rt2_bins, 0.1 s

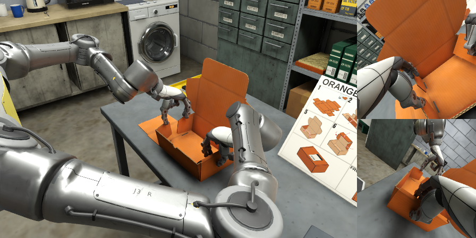R 610 -141 60, -2 22 -97, -8 97 23, 30, tips 15 26 134, 25 73 135, 7 72 135, -11 45 66. L 607 74 97, 5 0 -100, -100 -2 -5, 64, tips 12 -11 134, 26 -90 135, 7 -93 135, -11 -43 71. Base. Camera 155 -675 667, 44 71 -55, 84 -54 -3

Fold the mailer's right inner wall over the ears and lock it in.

0 128 128 128 128 128 128 188 128 128 128 128 128 128 128 128 128 128 128 128 128 128 128 128 128 128 87 128 128 128 128 128 128 128 128 128 128 128 128 128 128 128
